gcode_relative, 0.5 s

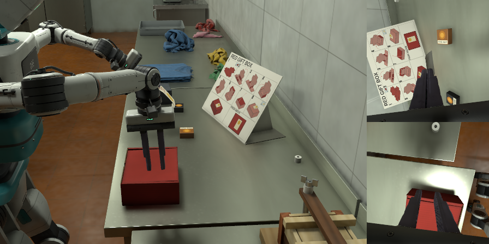R 504 -236 162, 7 -1 -100, -99 8 -7, 28. L 542 357 202, 79 0 -62, -62 1 -79, 0. Base. Camera 463 -1291 750, 10 91 -40, 99 -12 -1

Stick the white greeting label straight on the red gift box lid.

T2 G91 G1 X-3.0 Y-118.1 Z0.9 A-0.2 B0.1 C-0.8 S0.0
